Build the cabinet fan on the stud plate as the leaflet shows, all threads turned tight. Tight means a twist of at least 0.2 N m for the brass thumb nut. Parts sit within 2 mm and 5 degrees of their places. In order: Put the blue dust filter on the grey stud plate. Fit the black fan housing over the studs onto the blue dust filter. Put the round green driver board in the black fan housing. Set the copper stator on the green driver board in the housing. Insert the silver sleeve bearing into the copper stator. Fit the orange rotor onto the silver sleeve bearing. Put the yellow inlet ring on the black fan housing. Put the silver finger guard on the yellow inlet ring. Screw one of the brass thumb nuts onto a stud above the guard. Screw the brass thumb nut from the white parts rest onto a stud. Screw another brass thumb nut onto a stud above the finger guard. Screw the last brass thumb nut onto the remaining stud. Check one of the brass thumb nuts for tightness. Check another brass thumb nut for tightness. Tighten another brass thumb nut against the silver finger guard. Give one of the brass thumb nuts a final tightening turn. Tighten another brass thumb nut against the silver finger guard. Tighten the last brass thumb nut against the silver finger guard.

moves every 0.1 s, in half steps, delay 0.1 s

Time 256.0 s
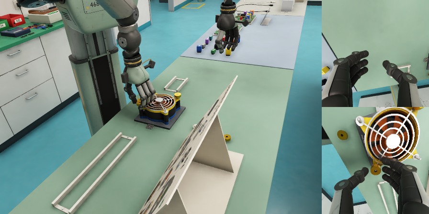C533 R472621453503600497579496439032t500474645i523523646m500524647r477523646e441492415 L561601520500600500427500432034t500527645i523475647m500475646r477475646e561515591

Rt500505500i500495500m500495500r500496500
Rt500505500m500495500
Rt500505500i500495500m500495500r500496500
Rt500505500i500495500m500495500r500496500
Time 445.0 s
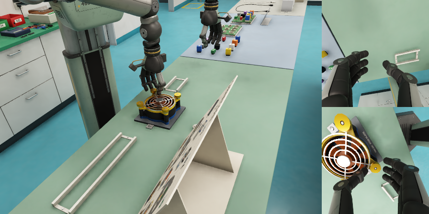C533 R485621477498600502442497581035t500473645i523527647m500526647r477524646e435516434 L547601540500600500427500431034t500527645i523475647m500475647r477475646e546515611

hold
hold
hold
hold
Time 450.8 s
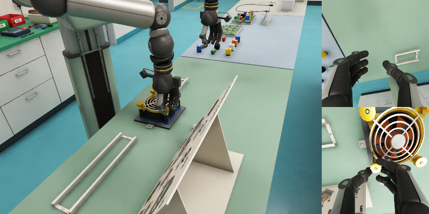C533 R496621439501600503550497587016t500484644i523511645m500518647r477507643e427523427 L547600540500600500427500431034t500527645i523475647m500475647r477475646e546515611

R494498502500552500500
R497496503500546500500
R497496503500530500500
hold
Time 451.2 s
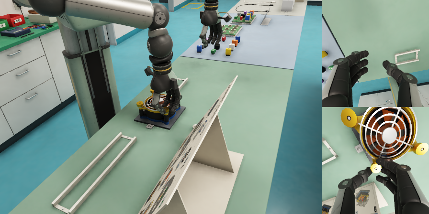C533 R496621439502600502576497565017t500484644i523511645m500518647r477507643e426523426 L547600540500600500427500431034t500527645i523475647m500475647r477475646e546515611

hold
R497498503500524500500e504498499
R497498503500548500500e503490503 Le502492495
R495496504500554500500
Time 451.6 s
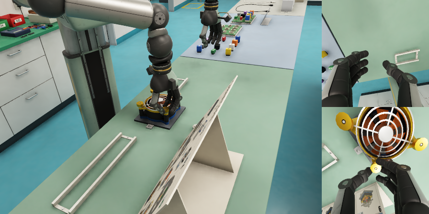C533 R496621439503600502582497557017t500484644i523510645m500518647r477507643e426523426 L547600540500600500427500431034t500527645i523475647m500475647r477475646e546515611

R497496503500546500500
R499498503500530500500i500497499m500483494
hold
hold
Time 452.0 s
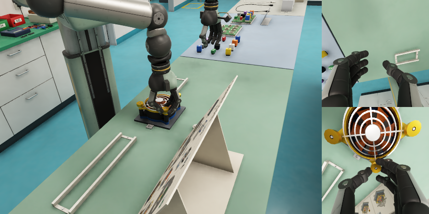C533 R495621439503600501596497529017t500484644i523510645m500519647r477507643e425523425 L547601540500600500427500431034t500527645i523475647m500475647r477475646e546515611

R498498505500524500500
R496498506500544500500e503496503
R496498506499548498500e504486505
R497496503499542498500
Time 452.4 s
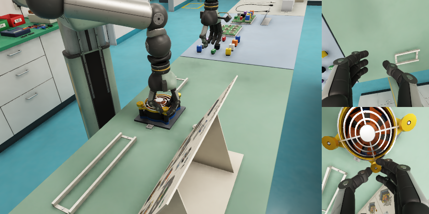C533 R495621439503600500599497512016t500484644i523510645m500518647r477507643e425523425 L547601540500600500427500431034t500527645i523475647m500475647r477475646e546515611

R499496503500526500500
hold
hold
Rt500512495m500487495
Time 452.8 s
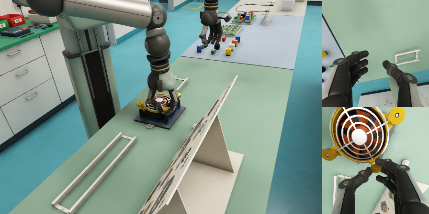C533 R495621439503600499600497493017t500484644i523508644m500519648r477507643e425522425 L547600540500600500427500431034t500527645i523475647m500475647r477475646e546515611

Rt500504499i500500499m500495499
Rt500499500i500501500m500501500
Rr500501500
R501498502t500500499i500501500r500502500
Rt500500499i500502500m500501499
Rt500498499i500504500m500503499r500504500
Rt500494500i500512502m500506500r500510502
Rt500490500i500517502m500506500r500513502
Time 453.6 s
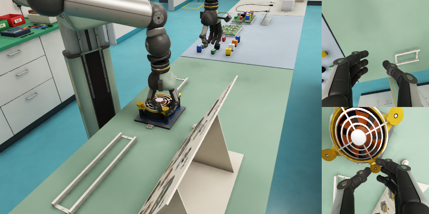C533 R495621439503600499600497493022t500481644i523510644m500520647r477509643e426522426 L547601540500600500427500431034t500527645i523475647m500475647r477475646e546515611

Rt500490501i500512502m500503500r500512503
Rt500496501r500508502
hold
Rr500503501
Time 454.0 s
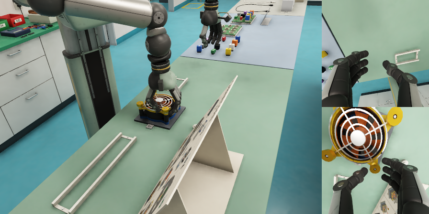C533 R495621439503600500600497493035t500472645i523524646m500525647r477522646e426523426 L547601540500600500427500431034t500527645i523475647m500475647r477475646e546515611

Rt500501500
Rr500501500
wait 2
R496478501
R496458506500504500500e497468499
R488454529500516500500e499456503
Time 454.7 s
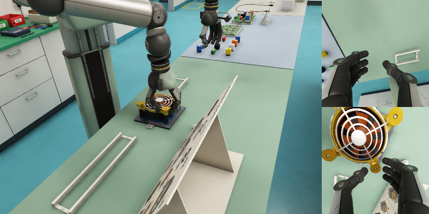C533 R495620439503600500600497493035t500473645i523525646m500525647r477525646e425522425 L547601540500600500427500431034t500527645i523475647m500475647r477475646e546515611

R479464554501526502500e506458509
R474476569501532504500e512468513
R474486569502534506500e516488513
R480494551501526504500e512502508
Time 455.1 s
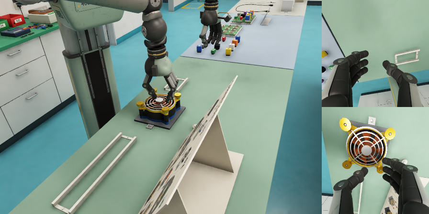C533 R492612449502600499597498476035t500473645i523525646m500525647r477525646e426513427 L547600540500600500427500431034t500527645i523475647m500475647r477475646e546515611

R487496533501518502500e509496507
R492498516e507492506
hold
R496498501500500500500
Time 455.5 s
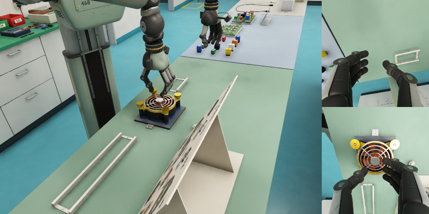C533 R489611457500600500593500462035t500473645i523525646m500525647r477525646e427512428 L547600540500600500427500431034t500527645i523475647m500475647r477475646e546514611

hold
hold
R497498499
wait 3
R483494494
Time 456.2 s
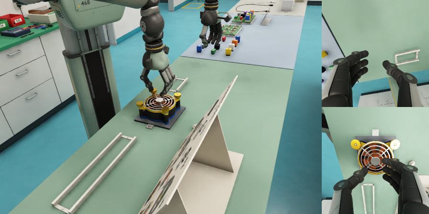C533 R489611458500600500593500462035t500473645i523525646m500525647r477525646e428512428 L547601540500600500427500431034t500527645i523475647m500475647r477475646e546514611

R464490485
R439484473
R419480464
R408476459e415480461
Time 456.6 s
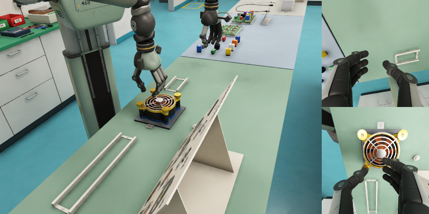C533 R480609453500600500593500462035t500473645i523525646m500525647r477525646e421510424 L547601540500600500427500431034t500527645i523475647m500475647r477475646e546514611

R408476459e414474468
R408476459e410462476
R406476460e409462483
R408476459e403476485
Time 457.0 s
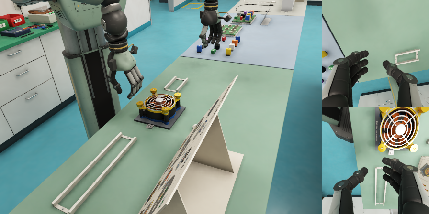C533 R460604444501600500593499462035t500473645i523525646m500525647r477525646e401504417 L547600540500600500427500431034t500527645i523475647m500475647r477475646e546514611

R413478462e404492487
R432488469e429496494
R456496481
R479498491
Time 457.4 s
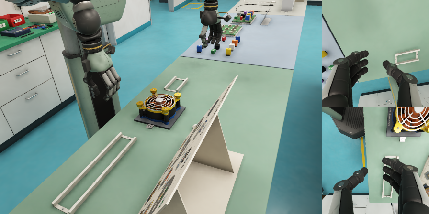C533 R444600437500600500593500462035t500473645i523525646m500525647r477525646e381501414 L547600540500600500427500431034t500527645i523475647m500475647r477475646e546515611

hold
R498500501
hold
hold
